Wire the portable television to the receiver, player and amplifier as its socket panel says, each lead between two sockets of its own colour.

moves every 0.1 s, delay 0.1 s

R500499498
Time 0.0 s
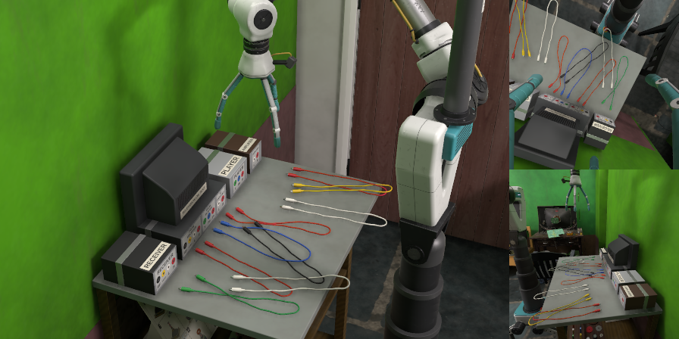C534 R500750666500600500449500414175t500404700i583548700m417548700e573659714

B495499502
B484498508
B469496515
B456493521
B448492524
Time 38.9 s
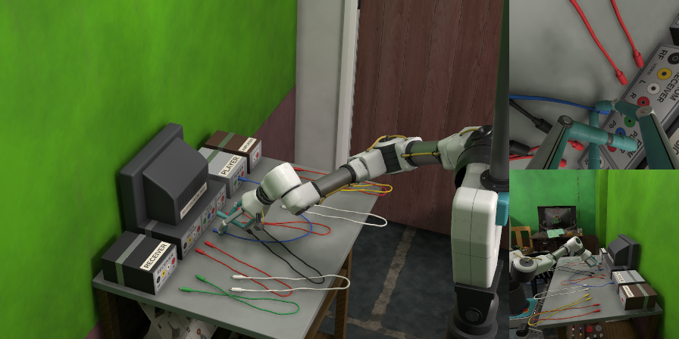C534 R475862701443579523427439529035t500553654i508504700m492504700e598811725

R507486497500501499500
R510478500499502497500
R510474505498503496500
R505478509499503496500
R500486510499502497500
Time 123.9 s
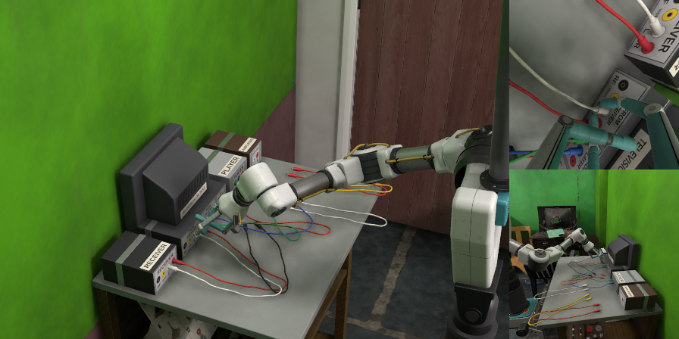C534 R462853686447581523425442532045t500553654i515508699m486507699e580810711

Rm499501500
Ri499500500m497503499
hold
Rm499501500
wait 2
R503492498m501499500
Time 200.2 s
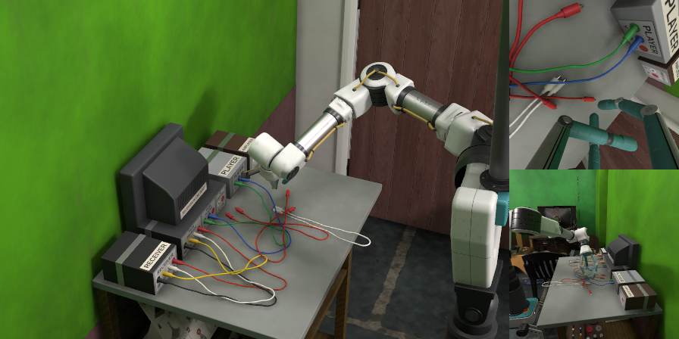C534 R518846740516579559521439576041t500553654i511507699m489507699e586758732

hold
hold
R501499499
hold
hold
R501504498500498500500
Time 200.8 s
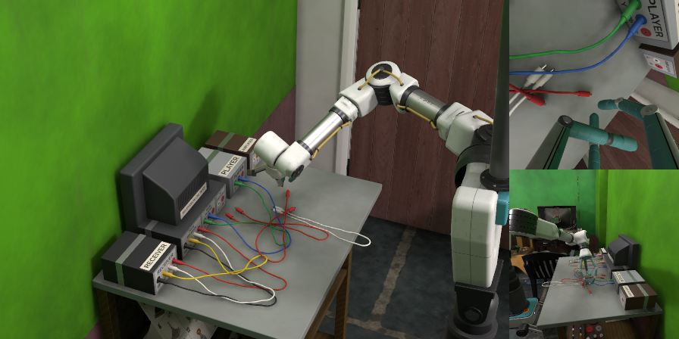C534 R522848745517579559522438576041t500553654i511507699m489507699e590758734

R502509497500495500500
R504517496500489500500
R505522495500486500500
R505525495500488500500
R504526495500492500500e504511503
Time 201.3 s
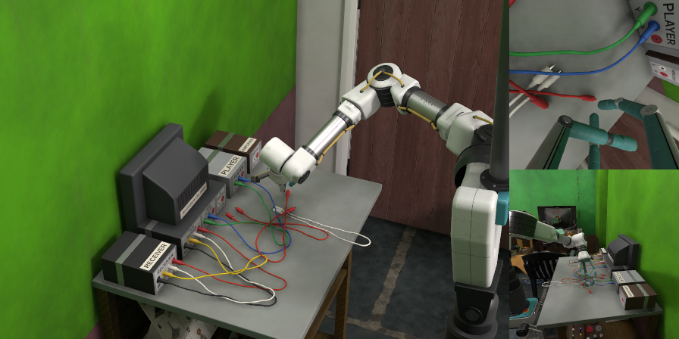C534 R522853744511579561514438577041t500553654i511507699m489507699e592761736

R502521496
R501515497
R500508498
hold
hold
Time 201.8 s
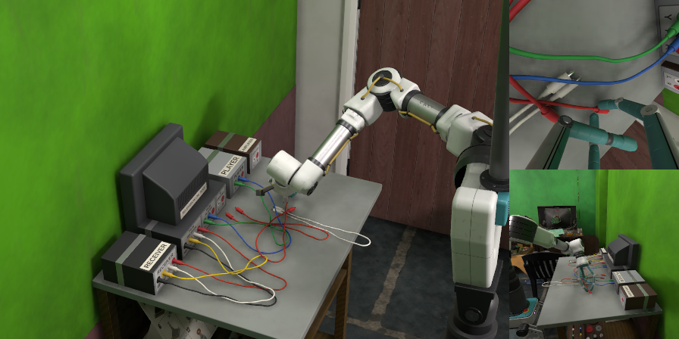C534 R523862743507579561509438578041t500553654i511507699m489507699e592764736

hold
R501498499
hold
hold
hold
R500498499
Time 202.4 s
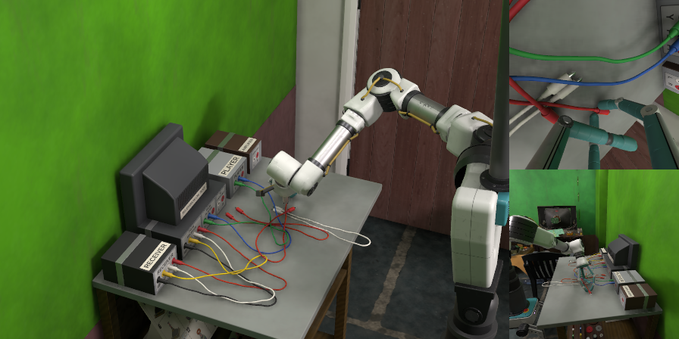C534 R523862743507579561509438578041t500553654i511507699m489507699e592765736

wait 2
Ri494496499m507496499
hold
Ri494496499m507496499
Ri493497499m507496498
Ri492497498m509496497
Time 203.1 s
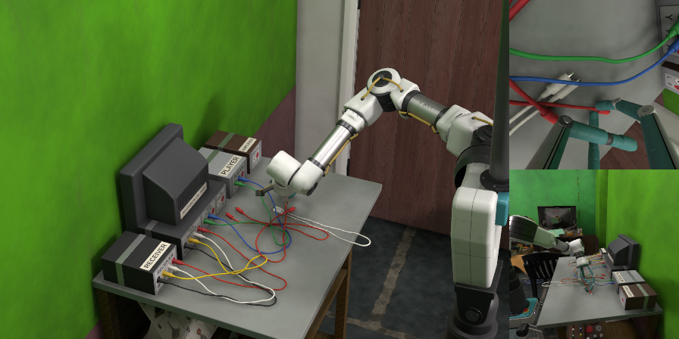C534 R523862743507579561509438578035t500553654i508504699m492504699e592765736

Ri490498497m510497496
Ri488498496m511497496
Ri488499496m512498496
Ri487500496m513499496
hold
hold
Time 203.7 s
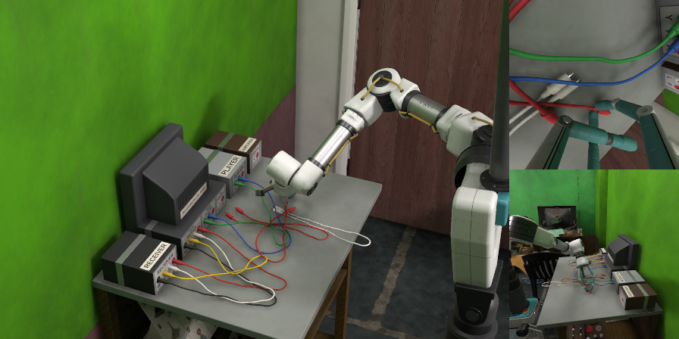C534 R523862743507579561509438578034t500553654i508504700m492503699e592765736

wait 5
R501498499
R501497499
R501496499
R501491499502499500500
R501485498504498500500
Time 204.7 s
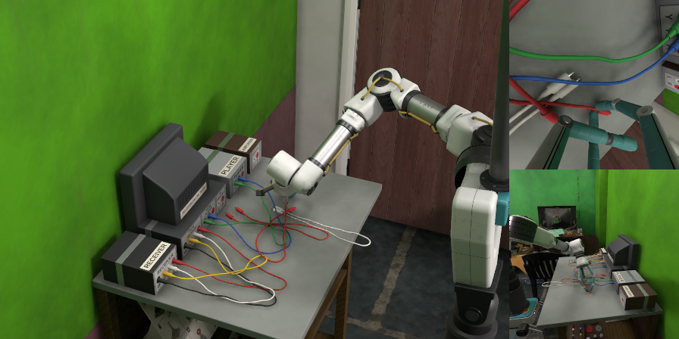C534 R523861743507579561509438578035t500553654i508504700m492504700e592764736

R500475499507496500500
R499468501509493500500e501485500
R494472512507489499500
R488481523504485499500
R483490533501483500500e524503514
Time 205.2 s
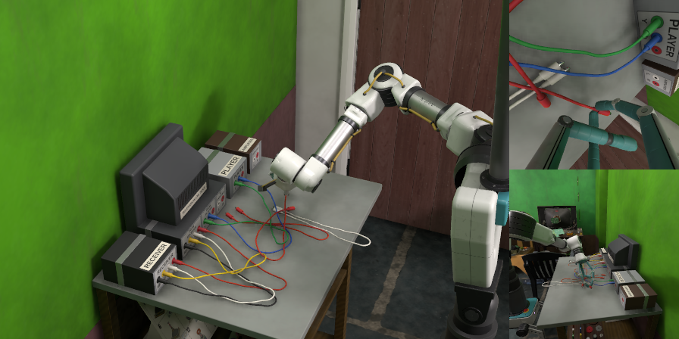C534 R522852745502573568503432573034t500553654i508504700m492504699e593760736

R482494537500482500500e528509516
R482495536499482500500e528507515
R483495533499481500500e526502513
R487496523498480500500e526500512
R491498513498480500500e526499511
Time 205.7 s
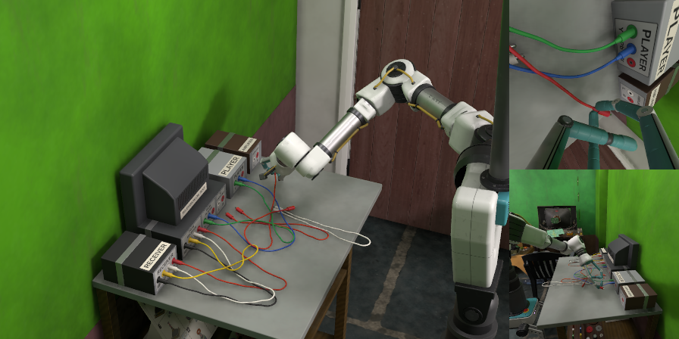C534 R513849760485573566483432571035t500553654i508504700m492504699e603761742

R495499504498479500500e530505512
R496500499498478499500e529510511
R497501496498478499500
R497500495498478499500
R497500495498478499500
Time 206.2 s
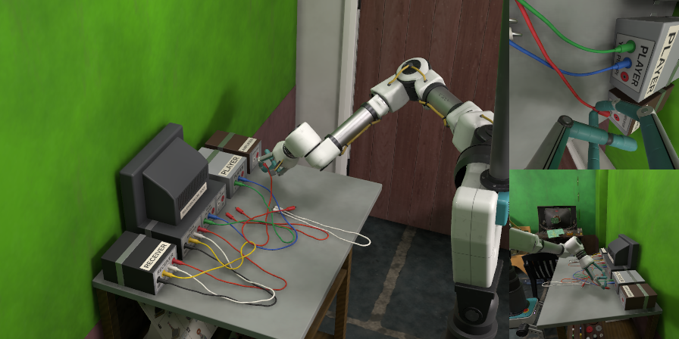C534 R509850762467576556461435565035t500553654i508505700m492503700e615762747

R497500495498478499500
R496501496498479499500
R496501497499479499500
R494502498499479498500
R493503499499478498500
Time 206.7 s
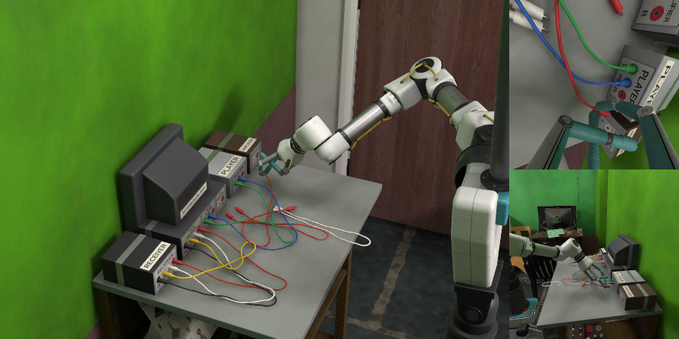C534 R506851760453578541441437551035t500553654i508505700m492503700e625763749

R492503499498479498500e510503502
R492503500499482499500e506503501
R495502500499488499500
hold
hold
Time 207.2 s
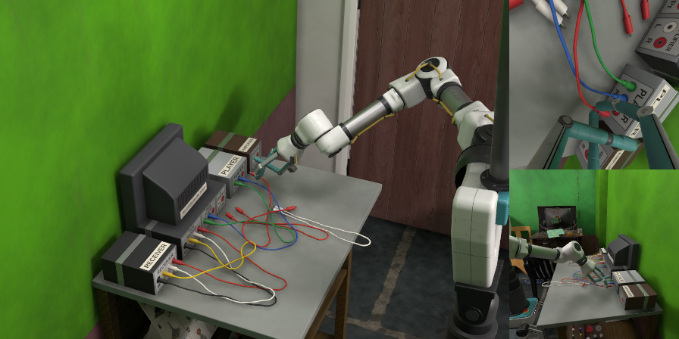C534 R503853759445580526428440533035t500553654i508505700m492503700e628763750

R500498499
hold
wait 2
R497500500500497499500
R494502502500493498500
R492503503501491498500
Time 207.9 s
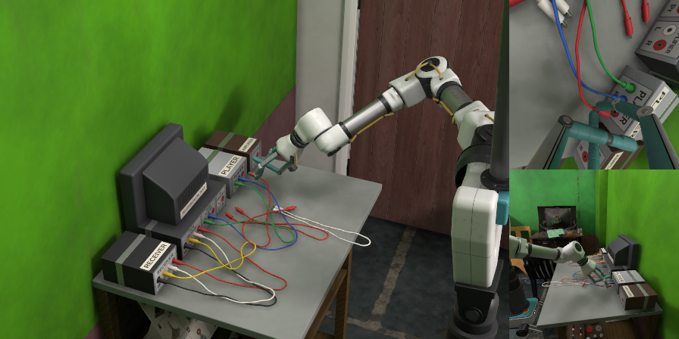C534 R502853759445580524427440532035t500553654i508505700m492503700e628762750

R492503504501491498500
R493501503501493498500
R494499503
R495498501
R496497501500500500500
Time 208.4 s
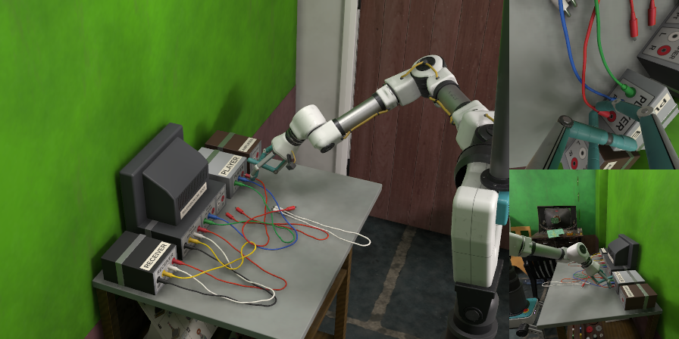C534 R499854761445582518422442523035t500553654i507505700m492503700e624761749

hold
hold
hold
hold
hold
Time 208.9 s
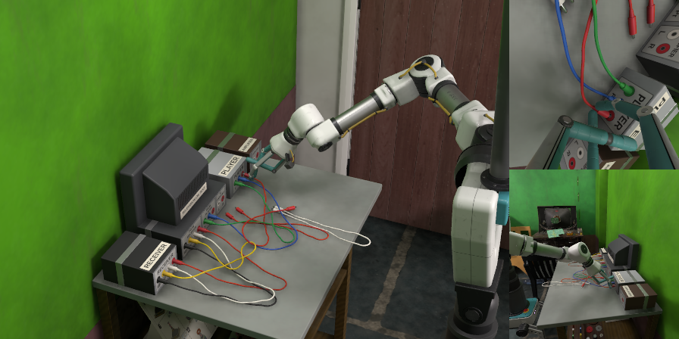C534 R498854761445582518422442523034t500553654i508504700m493502699e623761749

hold
R497496499
R495493500
R494493500
Ri487501496m511503497
Rm510506498
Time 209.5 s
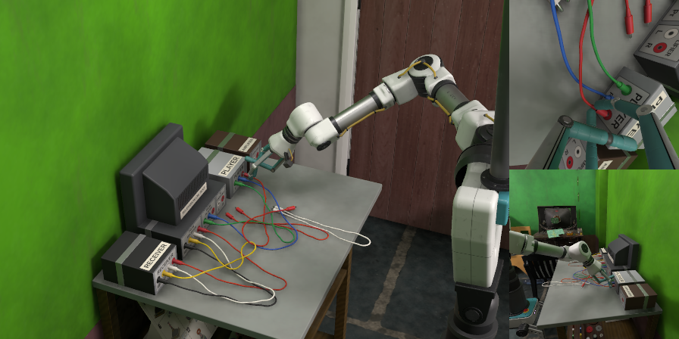C534 R497853761445582518421443523033t500553654i508502699m493498698e622760749

Ri487503497m510507498
hold
hold
hold
hold
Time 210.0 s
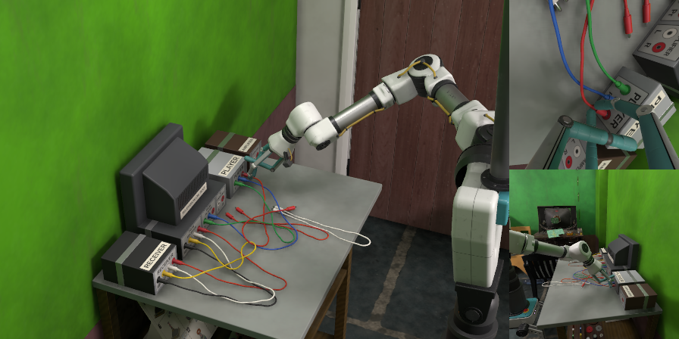C534 R496853761446582518421443523033t500553654i508502699m493499698e622760748

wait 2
Ri487497495m511503496
Ri483496493m515505495
Ri482498493m517504494
Ri480500493m520502493
hold
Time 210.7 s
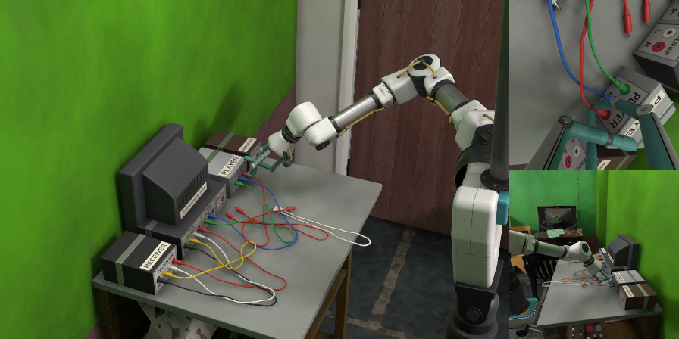C534 R496853761445582518421443523033t500553654i508501699m493498698e622760748

Ri483500494
hold
hold
hold
R495496502
R491495505
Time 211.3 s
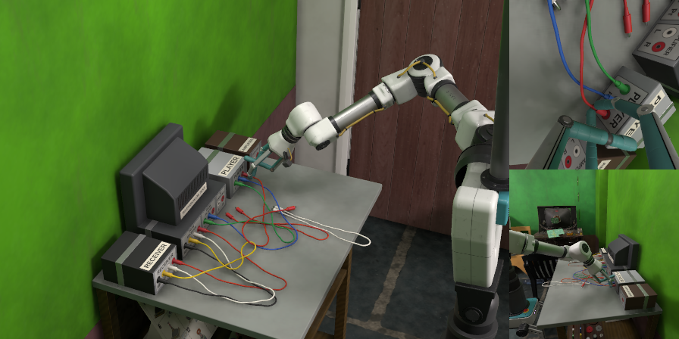C534 R496853761445582518421443523033t500553654i509502698m494498698e622760748

R485494506
R482493506i481504495m516506495
R484494505i481507496m514510497
R490496503i482510497m513513498
R498497501
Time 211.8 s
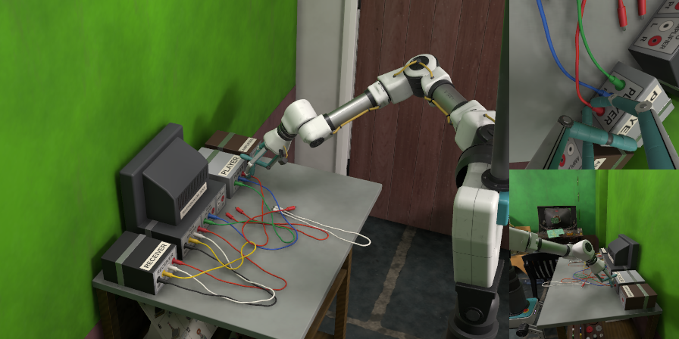C534 R493852763446582518421443523038t500553654i510494696m495490695e618760747

R504499498e508501502
R508500497e511502503
R509500497e511502503
R506499498e507502502
Re504501501
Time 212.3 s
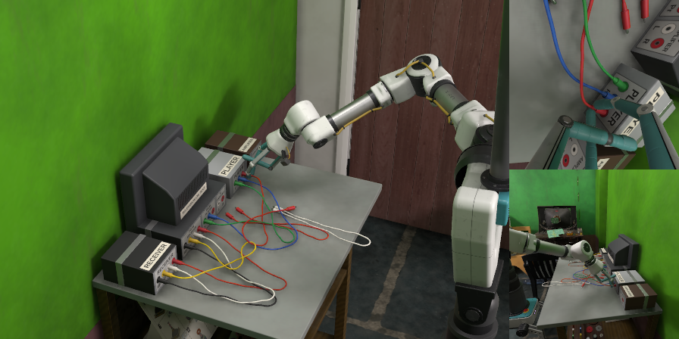C534 R495853762446582518421443523033t500553654i509502698m493499698e621760748

hold
hold
hold
Ri503502500m490506500
Ri505503500m488507499
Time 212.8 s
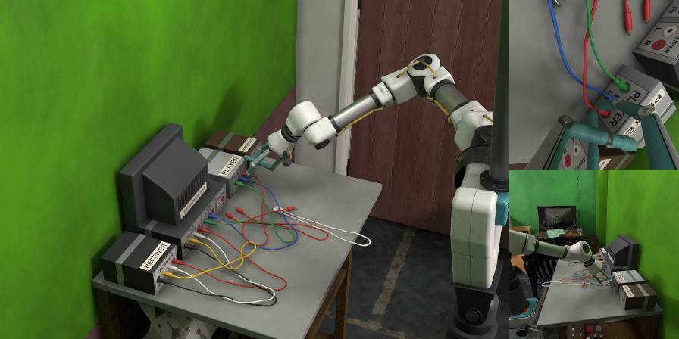C534 R496853762445582518421443523034t500553654i509505699m493502698e622760749

Ri507504500m489506498
R501499499i506504500m495502500
Ri500500501m503499501
Ri497498500m505498502
Rm506498502
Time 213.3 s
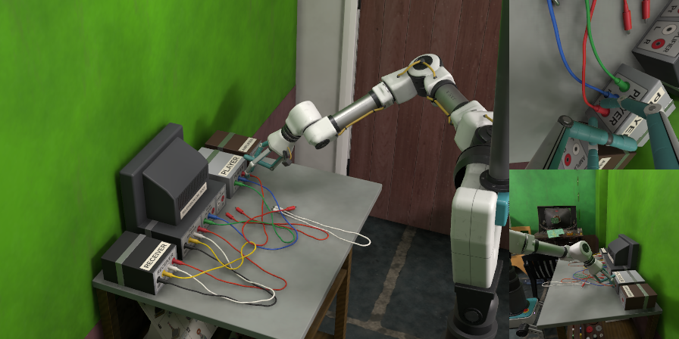C534 R496852762445582518422442523046t500553654i515508699m484508698e622760749

Ri498499500
hold
Rm501500500
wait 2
R503492498
R504485494500501500500
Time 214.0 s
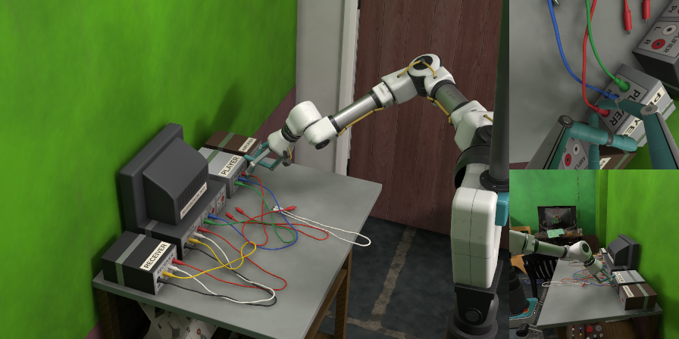C534 R496853762445582518422442523041t500553654i512507699m489506699e622760749

R501480479500504501500
R495481462500509501500e490495497
R488487450501515501500
R484493446501519502500
R482498446501521502500
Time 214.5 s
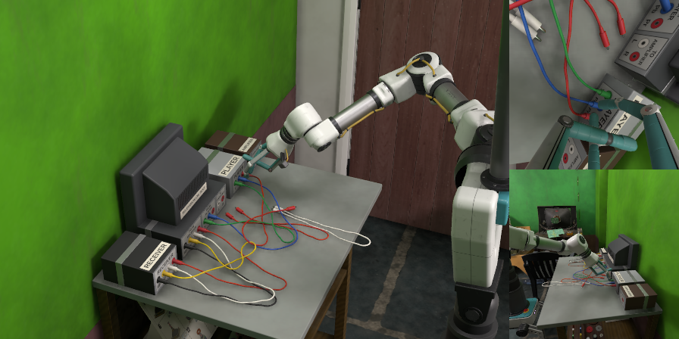C534 R494846751447581525425442532041t500553654i512507699m489506699e620758748

R482498448501522502500e451506482
R481499448501523502500e446505477
R482500447501522502500e445504473
R482504447501521502500e445508469
R483507449500518502500e449510468
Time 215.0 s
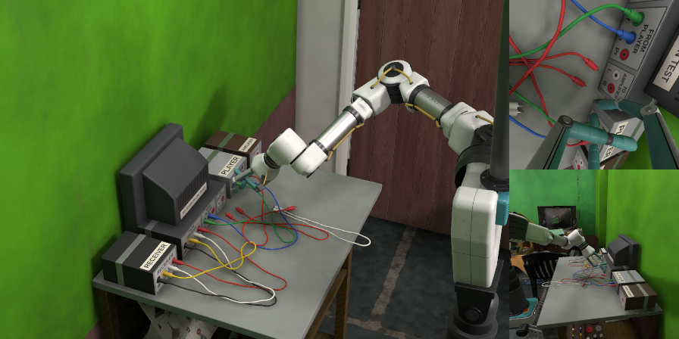C534 R487847730456579542441439553041t500553654i512507699m489506699e599761740

R487509459500512502500e462510474
R492509471500506501500
R496504485
hold
R500500497
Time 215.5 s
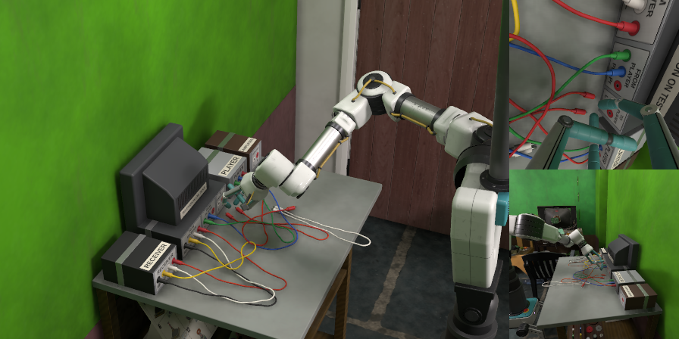C534 R482850717461579547450438561041t500553654i512507699m489506699e584764730

R501499498500500500500
R501499499
hold
R500502499
R500508499
R500517499
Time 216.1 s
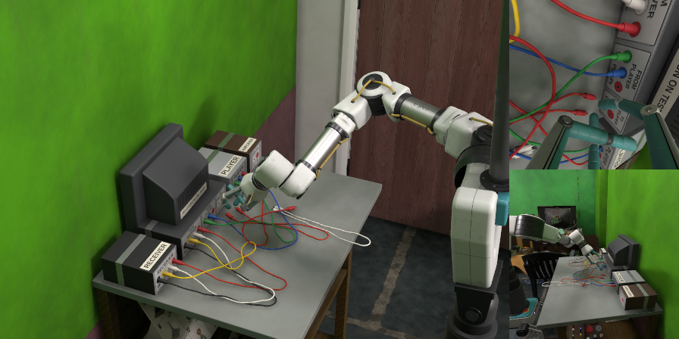C534 R482851717461579547450438561041t500553654i512507699m489506699e584764730

R500525500
R500526500500499500500
R501522500e498512498
R501514499
hold
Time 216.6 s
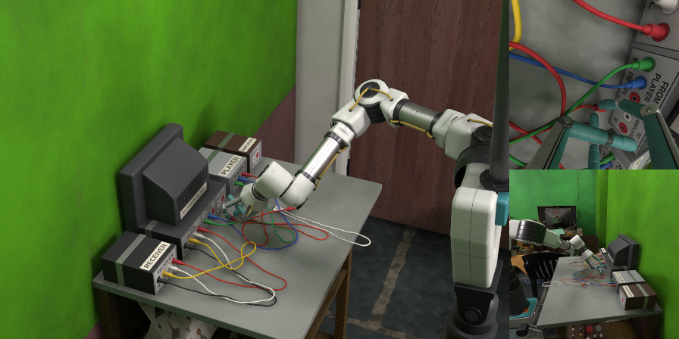C534 R482861717460579547449439560041t500553654i512507699m489506699e583770729

hold
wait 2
Ri493496499m507496499
hold
Ri493496499m507496499
Ri492496498m508496497
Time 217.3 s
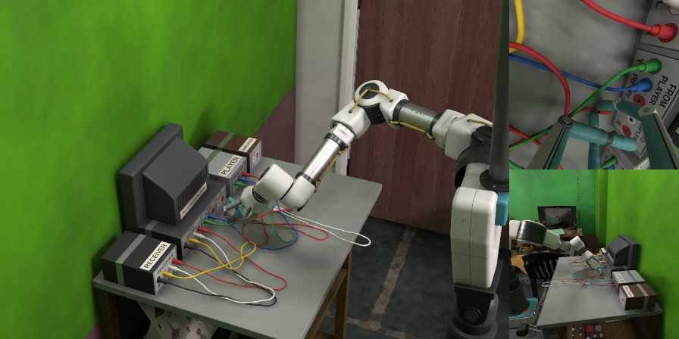C534 R482862717460579547449439560035t500553654i508504699m492504699e583770729

Ri491496497m510496496
Ri489496496m511496496
Ri489497496m511497496
Ri488498496m512498496
Rm512499496
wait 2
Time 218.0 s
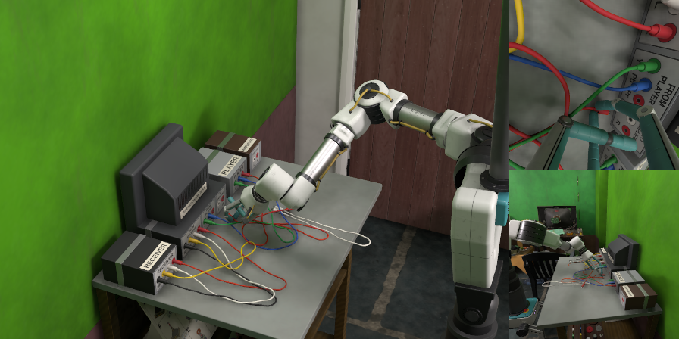C534 R482862717460579547449438560034t500553654i508504700m492503699e583770729

hold
R500499499
R500498499
R500497499
R500496499501500500500
R502491498502499502500
R504485497504498504500
R508475497507496506500
R511467497509496508500e512490510
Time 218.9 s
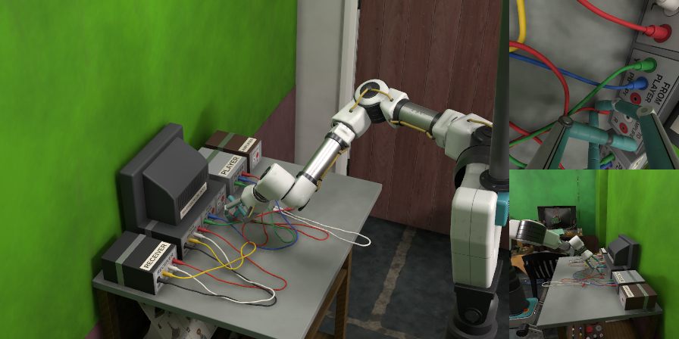C534 R482860717459578548449437559034t500553654i508504700m492504699e583770729

R515468506509501508500e513490510
R518474517507507506500e512492509
R520484528505513503500e510497507
R520491534502517501500e508499506
R520494537501519500500e507500505
